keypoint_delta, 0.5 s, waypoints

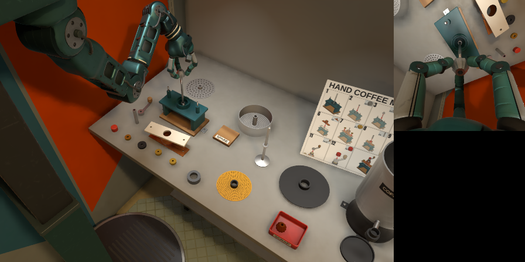R -74 765 965, 0 100 0, -99 0 13, 29, tips 0 -21 152, 21 12 152, -20 11 152. Base. Camera 1774, -2 75 66, 100 2 0

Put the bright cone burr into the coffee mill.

R500547499486501503515501499t500510496i486496494m512495495 B500500500
